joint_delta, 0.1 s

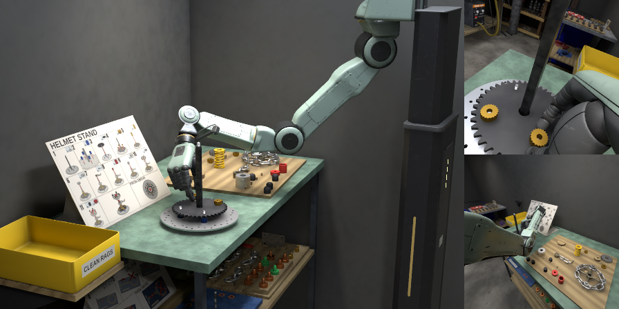R joints -35 39 70 43 -98 -44, 487 477 66, -31 1 -95, -10 99 4, 14, tips 20 32 148, 21 78 150, 8 53 78, -14 51 69. Torso joints 627. Camera -607 2163 763, 47 -84 -27, -87 -49 0

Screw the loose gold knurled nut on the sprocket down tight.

R495559388511461396501t500500500i500500500m500500506r501499506
